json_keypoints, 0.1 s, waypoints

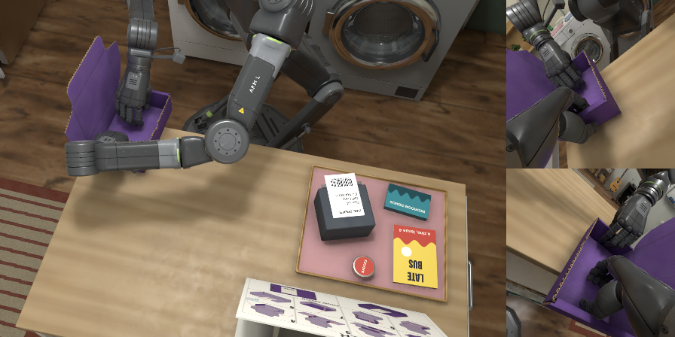R 357 114 843, -1 -2 -100, 67 74 -2, 37, tips 15 23 124, 21 75 125, 4 75 125, -12 75 122, -28 77 109. L 456 245 857, -1 -1 -100, 60 80 -1, 4, tips 15 -40 123, 20 -58 126, 4 -59 126, -13 -61 121, -28 -62 109. Base. Camera 476 935 1988, -24 -42 -87, -90 43 5
{"right": {"points": [358.6, 115.8, 963.1, 338.3, 92.8, 843.6, 376.4, 134.9, 842.6], "thumb": [15.1, 22.7, 124.4], "index": [21.0, 74.6, 125.3], "middle": [3.7, 74.5, 125.4], "ring": [-12.4, 74.8, 121.8], "little": [-28.0, 76.7, 108.8]}, "left": {"points": [456.9, 246.2, 977.3, 463.5, 255.0, 857.2, 449.0, 235.6, 857.4], "thumb": [15.4, -39.5, 123.0], "index": [20.4, -58.2, 125.7], "middle": [4.1, -59.4, 126.0], "ring": [-12.7, -61.2, 121.3], "little": [-27.7, -61.6, 109.5]}, "base": [0.0, 0.0, 0.000]}

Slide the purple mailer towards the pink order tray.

{"right": {"points": [354.2, 114.0, 962.9, 330.3, 86.7, 843.2, 377.4, 139.0, 842.5], "thumb": [15.1, 8.7, 124.4], "index": [21.3, 74.7, 126.0], "middle": [3.6, 75.1, 126.1], "ring": [-12.3, 74.3, 122.0]}, "left": {"points": [459.6, 252.4, 976.3, 464.5, 258.9, 856.2, 452.8, 242.7, 856.5], "thumb": [16.3, -53.5, 118.0], "index": [20.4, -43.7, 120.7], "middle": [4.6, -50.1, 121.9], "ring": [-12.5, -58.8, 120.5], "little": [-27.3, -58.9, 108.6]}, "base": [-4.5, 3.4, 0.051]}
